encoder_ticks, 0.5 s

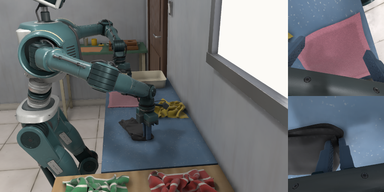R joints 84 46 -114 100 -99 63 -147, 438 -222 818, 0 1 -100, 40 -92 -1, 12. L joints 92 48 -104 128 83 -79 -50, 340 159 932, 1 -1 -100, -76 64 -1, 109. Torso joints 417. Base. Camera 314 -1292 1428, 10 93 -37, 99 -11 -2
3009,2569,756,3184,924,2767,377,12,3098,2597,870,3507,2997,1146,1483,109,417,0,0,2048

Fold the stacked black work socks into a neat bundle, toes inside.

3000,2559,750,3180,917,2765,385,5,3099,2595,871,3505,3000,1145,1481,109,416,0,0,2048
